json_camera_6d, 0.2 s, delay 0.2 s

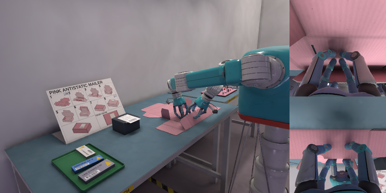R 302 102 1179, -36 71 60, -93 -31 -19, 43, tips 0 -29 123, 31 0 123, 0 27 123, -27 0 123. L 243 126 1228, 28 96 5, 1 -6 100, 15, tips 0 15 124, 15 0 124, 0 -13 123, -13 0 123. Base. Camera 1282, -5 -96 -27
{"right": {"position": [0.302, 0.102, 1.179], "rotation": [-0.053, 0.632, -0.773, -0.930, -0.314, -0.193], "gripper": 0.043, "thumb": [0.000, -0.029, 0.123], "index": [0.031, 0.000, 0.123], "middle": [0.000, 0.027, 0.123], "ring": [-0.027, 0.000, 0.123]}, "left": {"position": [0.243, 0.126, 1.228], "rotation": [-0.960, 0.279, 0.025, 0.010, -0.055, 0.998], "gripper": 0.015, "thumb": [0.000, 0.015, 0.124], "index": [0.015, 0.000, 0.124], "middle": [0.000, -0.013, 0.123], "ring": [-0.013, 0.000, 0.123]}, "base": [0.000, 0.000, 0.000]}

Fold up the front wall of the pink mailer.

{"right": {"position": [0.301, 0.104, 1.184], "rotation": [-0.058, 0.637, -0.768, -0.930, -0.315, -0.191], "gripper": 0.047, "thumb": [0.000, -0.030, 0.123], "index": [0.030, 0.000, 0.123], "middle": [0.000, 0.030, 0.123], "ring": [-0.030, 0.000, 0.123]}, "left": {"position": [0.246, 0.138, 1.227], "rotation": [-0.957, 0.288, 0.026, 0.016, -0.038, 0.999], "gripper": 0.021, "thumb": [0.000, 0.021, 0.127], "index": [0.019, 0.000, 0.126], "middle": [0.000, -0.013, 0.123], "ring": [-0.013, 0.000, 0.123]}, "base": [0.000, 0.000, 0.000]}
